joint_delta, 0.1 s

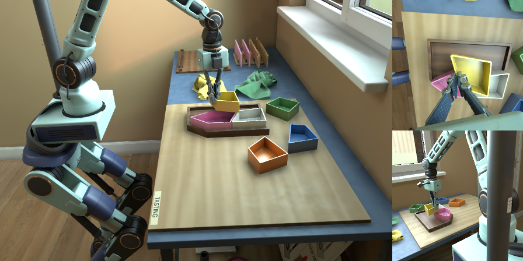R joints 17 25 28 106 -15 52 -90, 495 43 115, 1 -1 -100, 95 30 1, 3. Torso joints 242. Base. Camera 435 -1119 642, -1 87 -49, 100 -2 -5

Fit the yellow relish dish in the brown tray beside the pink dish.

R488501519504496497473497 B500500500
